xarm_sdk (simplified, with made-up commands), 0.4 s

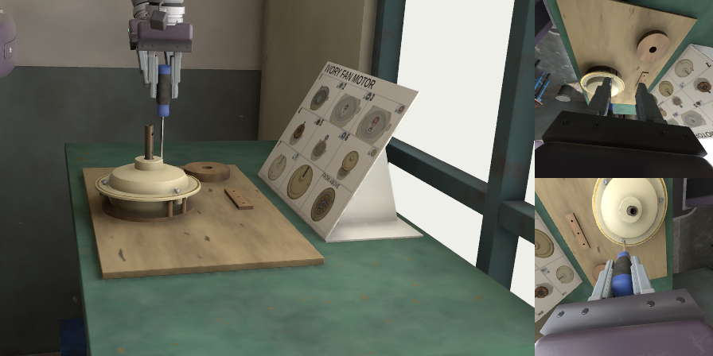R 402 73 1031, 0 1 -100, -100 8 0, 27. L 418 233 1029, 8 -44 -89, 100 0 9, 42. Base. Camera 199 -1208 1238, 29 92 -27, 96 -29 6
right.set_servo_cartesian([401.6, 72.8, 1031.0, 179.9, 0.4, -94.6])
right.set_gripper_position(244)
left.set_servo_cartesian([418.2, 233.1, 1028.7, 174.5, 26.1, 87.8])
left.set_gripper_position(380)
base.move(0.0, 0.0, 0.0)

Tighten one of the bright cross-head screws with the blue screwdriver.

right.set_servo_cartesian([398.2, 74.2, 1032.0, 180.5, -0.1, -43.0])
right.set_gripper_position(0)
